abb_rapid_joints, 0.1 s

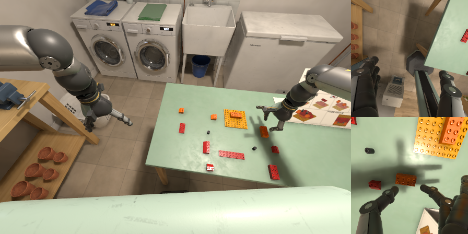R joints 86 70 -106 85 -70 0 103, 485 -513 902, 1 0 -100, 100 5 1, 46, tips 0 -33 145, 23 102 129, 0 31 146, -23 100 132. L joints 123 50 -122 129 -72 12 -105, 421 241 1060, 0 0 -100, 0 -100 0, 126, tips 0 76 145, 23 -74 147, 0 -74 147, -23 -74 147. Torso joints 813. Base. Camera 126 -5 1528, 56 -2 -83, -4 -100 0
T_ROB_R: MoveAbsJ [85.7,69.9,-105.5,85.1,-69.9,-0.1,102.5], vmax, fine, tool0;
T_ROB_R: g_MoveTo 46.3;
T_ROB_R: Set_thumb [0.0,-32.9,144.9];
T_ROB_R: Set_index [23.0,102.5,128.9];
T_ROB_R: Set_middle [0.0,31.1,146.4];
T_ROB_R: Set_ring [-23.0,99.9,131.6];
T_ROB_L: MoveAbsJ [122.7,49.7,-122.1,128.6,-72.4,12.1,-105.1], vmax, fine, tool0;
T_ROB_L: g_MoveTo 126.1;
T_ROB_L: Set_thumb [0.0,75.7,144.9];
T_ROB_L: Set_index [23.0,-74.0,146.5];
T_ROB_L: Set_middle [0.0,-74.0,146.5];
T_ROB_L: Set_ring [-23.0,-74.0,146.5];
Set_torso [813.4];
Set_base [0.0,0.0,0.0];

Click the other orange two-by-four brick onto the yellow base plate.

T_ROB_R: MoveAbsJ [85.7,70.1,-108.3,84.4,-67.3,0.5,112.7], vmax, fine, tool0;
T_ROB_R: g_MoveTo 46.1;
T_ROB_R: Set_thumb [0.0,-32.6,144.8];
T_ROB_R: Set_index [23.0,101.7,129.2];
T_ROB_R: Set_middle [0.0,31.2,146.3];
T_ROB_R: Set_ring [-23.0,104.2,127.3];
T_ROB_L: MoveAbsJ [122.6,49.7,-122.2,128.5,-72.4,12.1,-105.2], vmax, fine, tool0;
Set_base [0.0,0.1,0.0];
